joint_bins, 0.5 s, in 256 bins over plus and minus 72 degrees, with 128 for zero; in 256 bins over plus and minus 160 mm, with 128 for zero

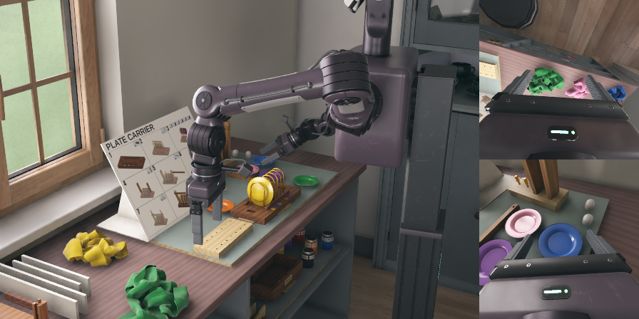R joints 50 71 -116 55 37 26 -82, 514 -564 42, 80 28 -53, 32 -95 -1, 110. L joints 16 121 -27 112 -70 24 105, 332 505 286, 0 0 -100, 0 100 0, 110. Torso joints 778. Base. Camera -159 1765 973, 29 -88 -36, -95 -32 0

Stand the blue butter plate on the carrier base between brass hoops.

120 122 131 119 133 129 132 255 128 128 128 128 128 128 128 255 128 128 128 128
